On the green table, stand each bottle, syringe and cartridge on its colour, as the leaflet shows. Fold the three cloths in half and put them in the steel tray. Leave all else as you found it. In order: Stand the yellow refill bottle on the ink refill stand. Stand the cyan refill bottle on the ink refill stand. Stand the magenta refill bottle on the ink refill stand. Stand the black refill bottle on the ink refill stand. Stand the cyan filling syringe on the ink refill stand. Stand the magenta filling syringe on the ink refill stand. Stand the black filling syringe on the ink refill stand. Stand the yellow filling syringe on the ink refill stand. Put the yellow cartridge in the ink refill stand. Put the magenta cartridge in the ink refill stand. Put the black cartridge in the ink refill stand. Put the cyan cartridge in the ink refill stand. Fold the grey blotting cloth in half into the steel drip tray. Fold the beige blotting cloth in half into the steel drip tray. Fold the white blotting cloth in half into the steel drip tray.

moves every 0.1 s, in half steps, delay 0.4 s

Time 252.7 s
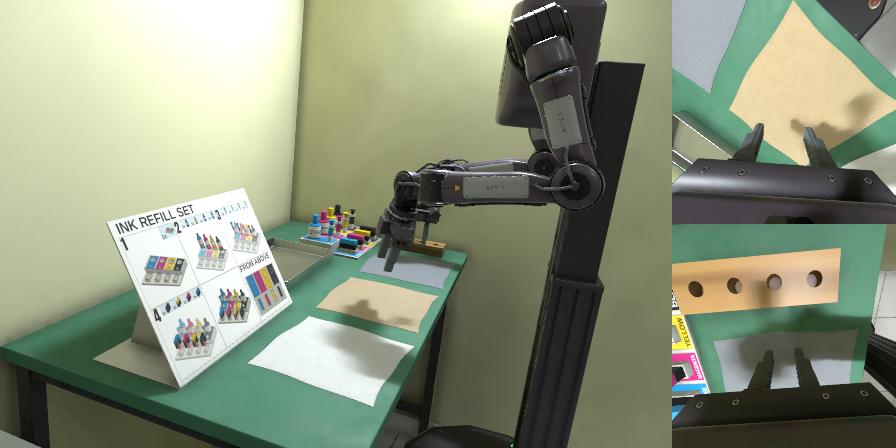C514 R578615649500600500594500465028e658537619 L542605560487597519533523408055e619536498

L541514574486452488500e454506550
L533510554487458494500e459502543
L523506539488464497500
L517504526490472499500
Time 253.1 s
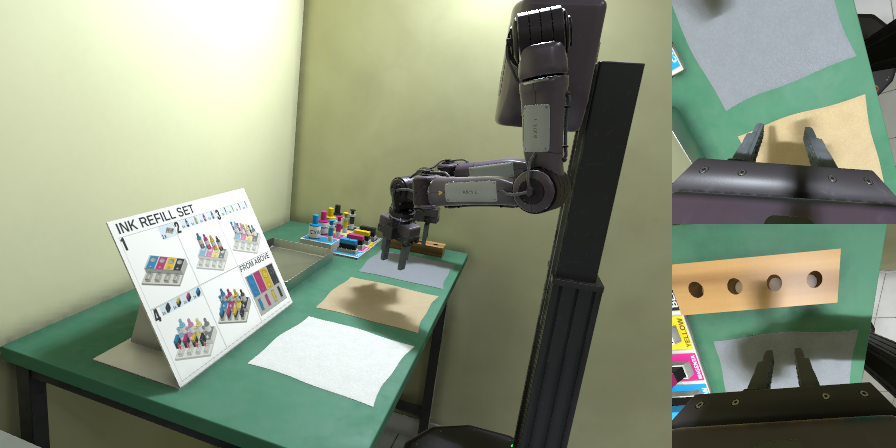C514 R578615649500600500594500465028e658537619 L552612586499599513574510433055e607540511

L512502515492482501500
L505500505496490502500
hold
L502498498
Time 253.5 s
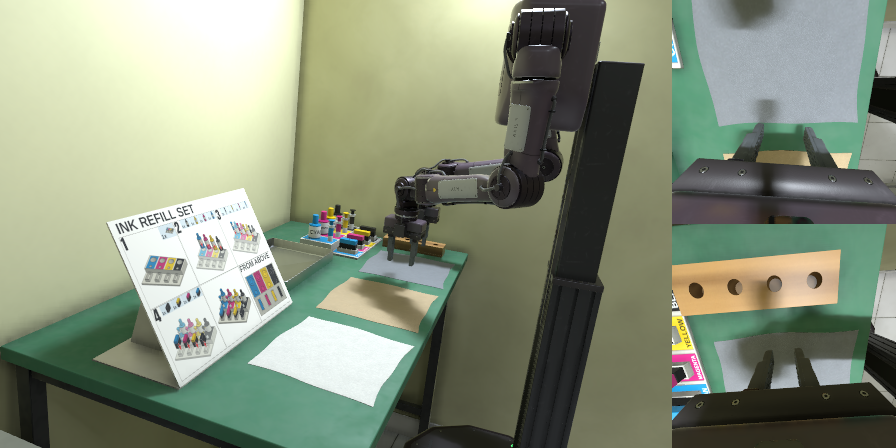C514 R578615649500600500594500465028e658537619 L558614598501600503591500459055e600540519

hold
hold
hold
hold
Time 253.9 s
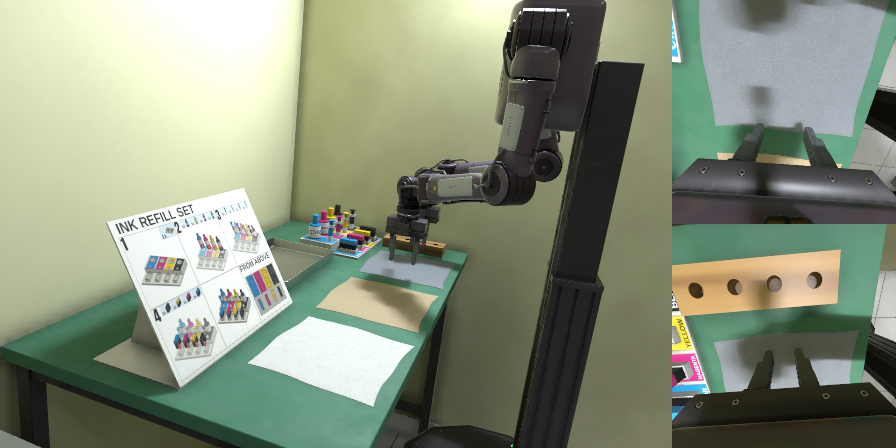C514 R578615649500600500594500465028e658537619 L559614599500600500594500465055e599540520

L500498496
hold
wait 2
R502504498500500500522 L502504498500500500496
R502512498 L502512498
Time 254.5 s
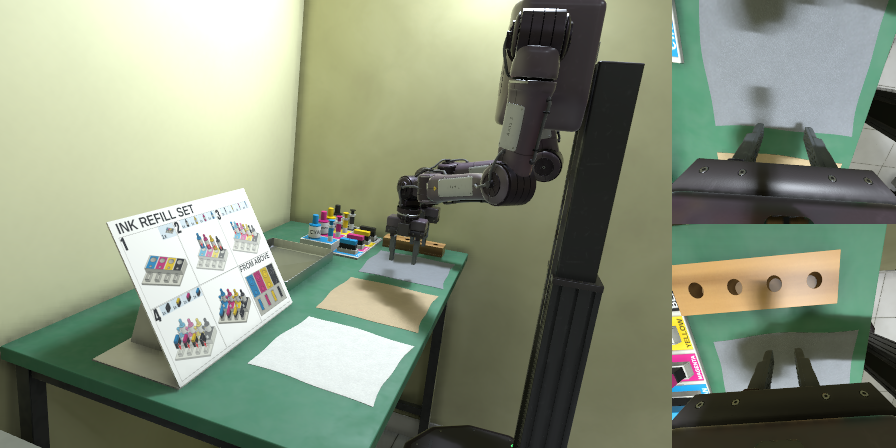C514 R578615649500600500594500465028e658537619 L559614599500600500594500465055e599540520

R502522498 L500522498
R501528496 L500530498
R500528496 L502530498
R500526498 L502528498
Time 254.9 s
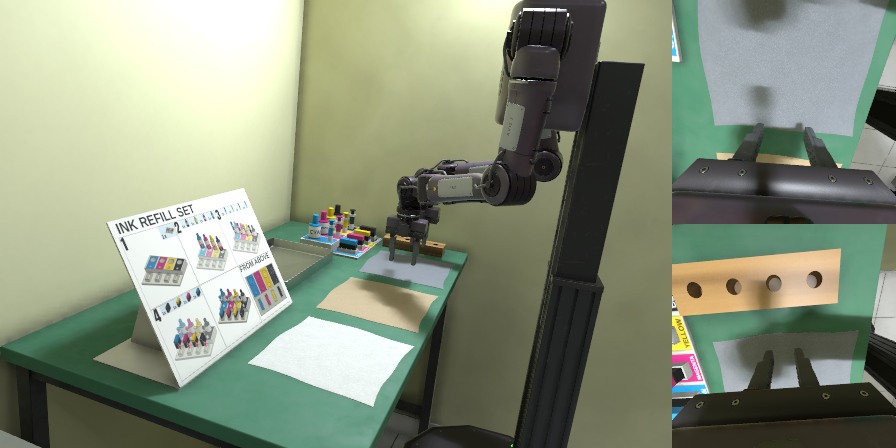C514 R578616649500600500593500464028e658537620 L559616599500600500594500465055e599540521

R502520498 L502522498
R502514498 L502514498
R502510498 L501510496
R502506498 L500506498
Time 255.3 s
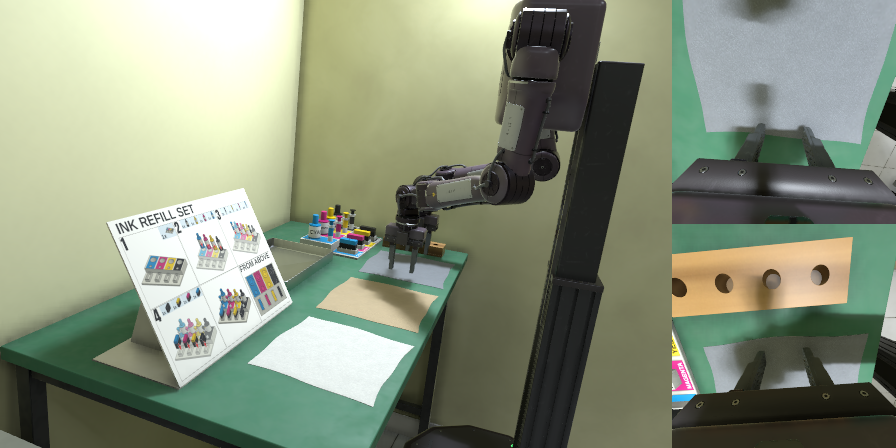C514 R578622649500600500594500465050e657537624 L559622599500600500594500465051e599540523

hold
hold
hold
hold
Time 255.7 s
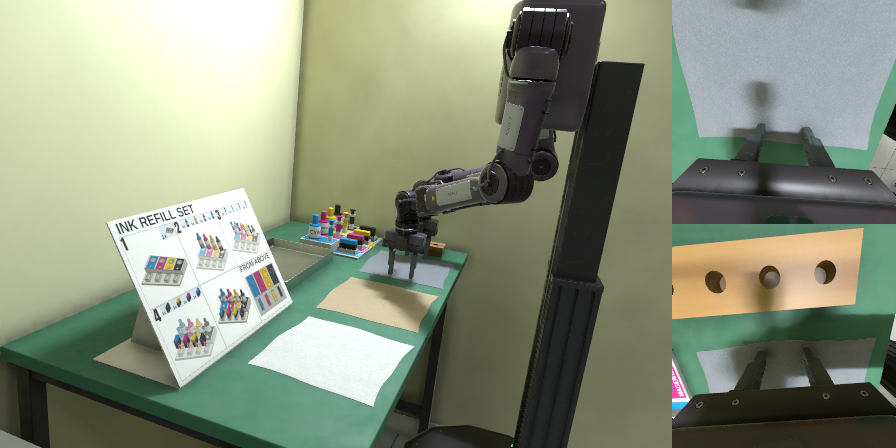C514 R578625649500600500594500465050e657537625 L559625599500600500594500465051e598540524

hold
R501498496
R501498494
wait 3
R500500498 L502502498
